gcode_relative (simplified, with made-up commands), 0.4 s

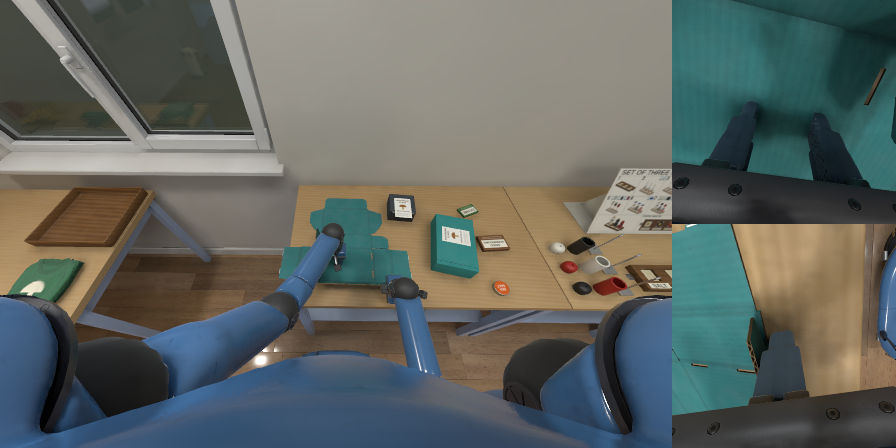R 396 -204 26, 34 0 -94, -94 1 -34, 0. L 518 10 15, 1 0 -100, 1 100 0, 50. Base. Head 0 55. Camera 100 0 891, 57 0 -82, 0 -100 0

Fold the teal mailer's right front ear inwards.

T1 G91 G1 X57.3 Y28.9 Z19.6 A6.8 B8.0 C0.9 S0.1
T2 G91 G1 X0.0 Y0.0 Z0.0 A0.0 B0.0 C0.0 S49.9
